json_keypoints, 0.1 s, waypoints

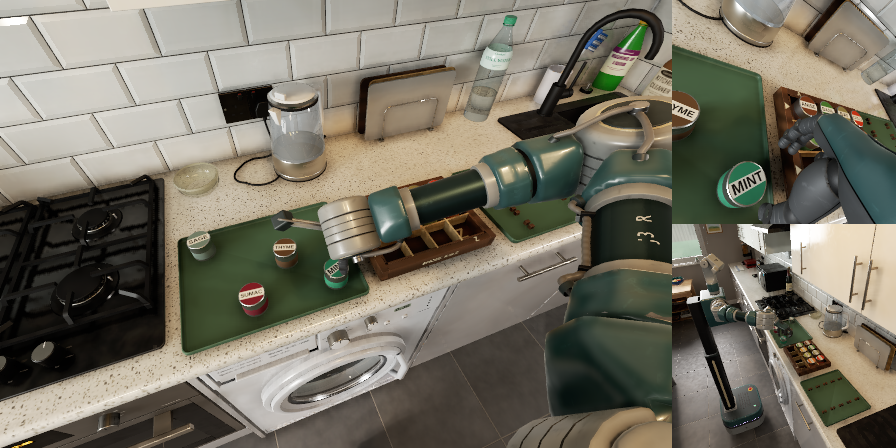R 465 -178 1001, -1 0 -100, 86 -51 -1, 66, tips 15 6 125, 24 87 125, 7 88 125, -10 40 66, -21 39 60. Base. Head -20 49. Camera 127 -31 1507, 62 -22 -75, -34 -94 0
{"arm": {"points": [465.9, -177.9, 1121.4, 427.9, -155.9, 1001.7, 501.5, -200.1, 1001.0], "thumb": [15.2, 6.4, 124.5], "index": [23.6, 87.1, 125.5], "middle": [6.6, 87.5, 125.3], "ring": [-9.9, 40.2, 65.6], "little": [-21.2, 38.8, 59.6]}, "base": [0.0, 0.0, 0.000], "head": [-0.350, 0.848]}

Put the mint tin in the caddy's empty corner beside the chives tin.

{"arm": {"points": [460.7, -147.7, 1117.8, 421.1, -125.9, 998.6, 495.7, -168.9, 997.1], "thumb": [15.2, 6.2, 124.5], "index": [23.6, 86.9, 125.4], "middle": [6.6, 87.9, 125.3], "ring": [-9.9, 40.3, 65.4], "little": [-21.0, 39.5, 58.8]}, "base": [0.0, -0.5, 0.000], "head": [-0.345, 0.848]}
